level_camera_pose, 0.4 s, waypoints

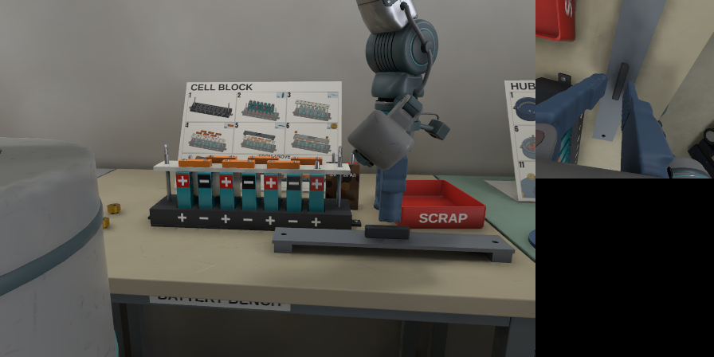R 191 211 605, 0 100 0, -11 0 -99, 28. Base. Camera 1079, 0 25 97, 100 1 0
R548553401500600500489500401028 B500500500

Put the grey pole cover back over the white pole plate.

R548561402500600500489500401028
